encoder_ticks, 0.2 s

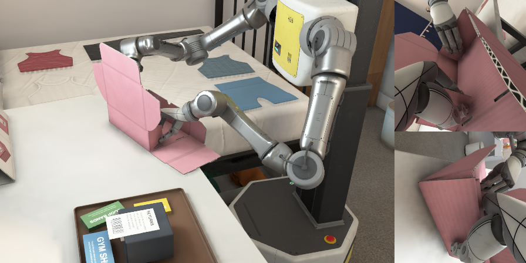R joints 43 30 -31 98 73 -70 -88, 703 -57 820, 62 27 -73, -50 86 -11, 8, tips 17 40 132, 24 65 134, 7 63 134, -11 63 132. L joints 20 37 -35 127 20 -62 1, 601 149 802, 46 5 -89, -57 78 -25, 0, tips 19 -49 132, 23 -62 136, 7 -60 136, -11 -61 130. Torso joints 628. Base. Camera 779 1400 1578, -20 -84 -51, -97 23 1
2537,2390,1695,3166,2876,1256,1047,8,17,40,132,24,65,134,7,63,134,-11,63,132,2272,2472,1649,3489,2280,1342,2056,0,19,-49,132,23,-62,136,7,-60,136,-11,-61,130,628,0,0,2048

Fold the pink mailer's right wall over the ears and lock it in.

2530,2389,1714,3155,2910,1263,1031,0,17,56,126,23,54,130,7,59,132,-11,63,132,2271,2472,1649,3489,2278,1345,2055,0,32,-76,116,21,-41,127,6,-50,132,-11,-55,128,628,0,0,2048
